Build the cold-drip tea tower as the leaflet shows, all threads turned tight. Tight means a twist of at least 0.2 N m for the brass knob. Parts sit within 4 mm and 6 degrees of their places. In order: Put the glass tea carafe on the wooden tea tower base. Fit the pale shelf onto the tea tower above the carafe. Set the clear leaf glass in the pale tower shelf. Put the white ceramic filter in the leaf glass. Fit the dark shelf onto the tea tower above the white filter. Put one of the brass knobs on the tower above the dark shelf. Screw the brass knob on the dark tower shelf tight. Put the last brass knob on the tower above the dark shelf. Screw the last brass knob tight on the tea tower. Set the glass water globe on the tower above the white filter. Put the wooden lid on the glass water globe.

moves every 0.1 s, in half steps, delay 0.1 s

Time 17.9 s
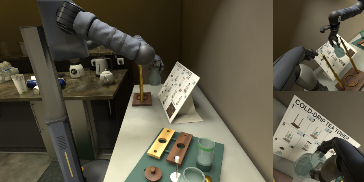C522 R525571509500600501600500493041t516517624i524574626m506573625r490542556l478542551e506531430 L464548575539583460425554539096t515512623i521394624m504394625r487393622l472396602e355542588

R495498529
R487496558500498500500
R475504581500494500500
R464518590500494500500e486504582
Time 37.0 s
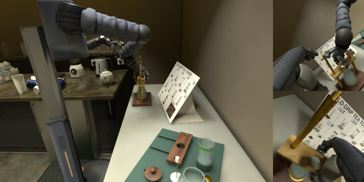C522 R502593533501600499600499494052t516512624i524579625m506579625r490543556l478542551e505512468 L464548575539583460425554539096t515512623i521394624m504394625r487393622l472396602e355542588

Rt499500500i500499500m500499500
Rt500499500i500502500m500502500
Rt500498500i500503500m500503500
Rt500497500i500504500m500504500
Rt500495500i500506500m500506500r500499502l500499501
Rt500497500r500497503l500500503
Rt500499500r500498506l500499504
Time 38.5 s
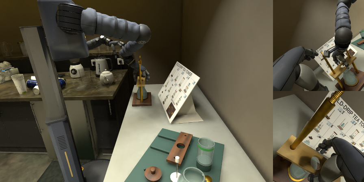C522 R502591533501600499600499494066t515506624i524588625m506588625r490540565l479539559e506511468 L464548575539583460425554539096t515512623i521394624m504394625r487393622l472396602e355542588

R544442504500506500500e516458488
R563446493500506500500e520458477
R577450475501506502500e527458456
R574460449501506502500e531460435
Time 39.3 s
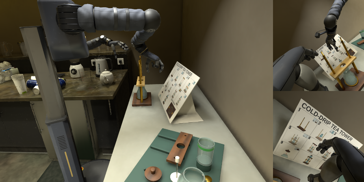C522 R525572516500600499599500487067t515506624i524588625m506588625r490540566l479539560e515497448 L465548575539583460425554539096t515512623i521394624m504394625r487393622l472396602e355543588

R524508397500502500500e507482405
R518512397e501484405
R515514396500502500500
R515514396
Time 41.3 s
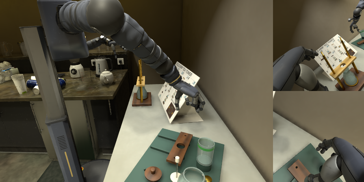C522 R550587405499600500598501479067t515506624i524588625m506588625r490540566l479539560e481494363 L464548575539583460425554539096t515512623i521394624m504394625r487393622l472396602e355542588

R519512398
R518514397499502498500
R516516398
R512522412500502500500
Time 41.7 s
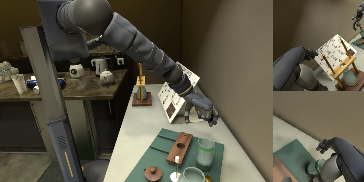C522 R554590382499600500597501477067t515506624i524588625m506588625r490540566l479539560e474493359 L464548575539583460425554539096t515512623i521394624m504394625r487393622l472396602e355542588

R506532434
R505532461
R503516485
R502504499
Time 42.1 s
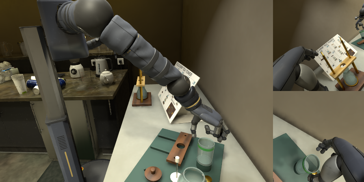C522 R556596370499600500597501476067t515506624i524588625m506588625r490540566l479539560e475494359 L464548575539583460425554539096t515512623i521394624m504394625r487393622l472396602e355542588

hold
hold
R498522501500500497500
R498540501
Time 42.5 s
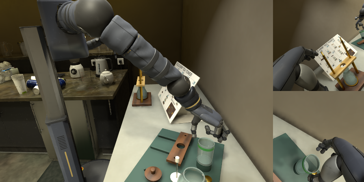C522 R556596370500600500597500476067t515506624i524588625m506588625r490540566l479539560e475494359 L464548575539583460425554539096t515512623i521394624m504394625r487393622l472396602e355542588

R498546501
R500540503500502500500
R498524501
hold
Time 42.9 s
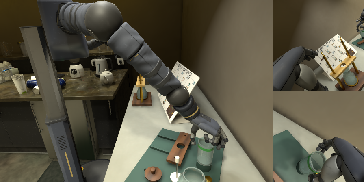C522 R556605370500600500597500475067t515506624i524588625m506588625r490540566l479539560e480497362 L465548575539583460425554539096t515512623i521394624m504394625r487393622l472396602e355542588

hold
R500502500t500505500i500496500m500496500
Ri500495500m500495500
Rt500505500i500495500m500495500
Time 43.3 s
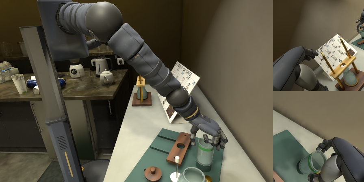C522 R556605370500600500597500475063t515508624i524586625m506586625r490540566l479539560e480498362 L464548575539583460425554539096t515512623i521394624m504394625r487393622l472396602e355542588

Rt500505500i500495500m500495500
Ri500495500m500495500
Rt499504500i500495500m500495500
Rt499499500i500495500m501500500
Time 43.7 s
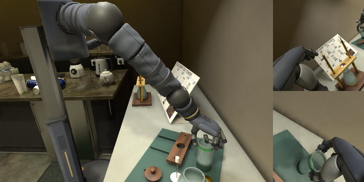C522 R556605370500600500597500475052t516513624i524580625m506580625r490540566l479539560e480498363 L464548575539583460425554539096t515512623i521394624m504394625r487393622l472396602e355542588

Rt500504500i500499500m500498500
Rt501513499i499496500m500495499r500501498l500501498
Rt502522497i499492499m499490498r500500497l501500497
Rt502522496i499490498m500490497r500500497l501500497
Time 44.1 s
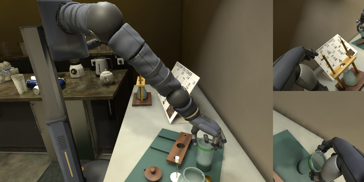C522 R556605370500600500597500475050t515514624i524579626m506579626r490541565l479539558e480498363 L464548575539583460425554539096t515512623i521394624m504394625r487393622l472396602e355542588

Rt502522496i499488498m500487497r500500497l501501497
Ri499488498r500500497l501500498
Rt501522496r500500497l500500498
Rr500500497l500500498
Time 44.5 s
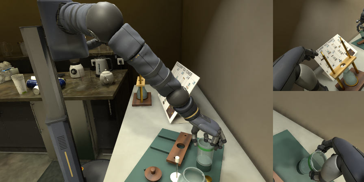C522 R556605370500600500597500475049t516515624i524578625m506579625r490540561l479540555e480498363 L464548575539583460425554539096t515512623i521394624m504394625r487393622l472396602e355542588

R500498500
R500474500r500501498l500501498
R498450501
R497440512500498500500
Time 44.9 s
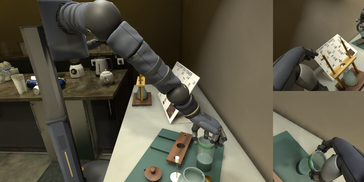C522 R556601370500600500597500475049t515515624i524578625m506579625r490541558l479540553e479497362 L465548575539583460425554539096t515512623i521394624m504394625r487393622l472396602e355542588

R493444531r499501498l500501499
R490460561500494500500
R486478590500492500500
R486486605500492500500r500502499
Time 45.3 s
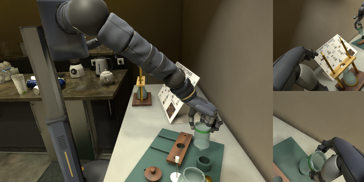C522 R554590380500600500598500478049t515515624i524578625m506579625r490542556l478541551e472493358 L464548574539583460425554539096t515512623i521394624m504394625r487393622l472396602e355542588

R480488607500492500500
R477486607500490500500
R475484604500490500500
R472482603502490499500e532500518
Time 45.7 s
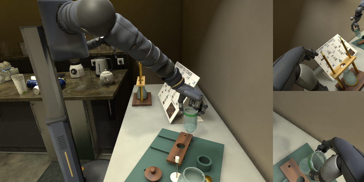C522 R550587403501600500599499485049t515515624i524578625m506579625r490543556l478541551e476494360 L465548575539583460425554539096t515512623i521394624m504394625r487393622l472396602e355542588

R471482602501490502500e534496521
R474478602501490502500e538500526
R471478602500490500500e541502529
R471476602500490500500
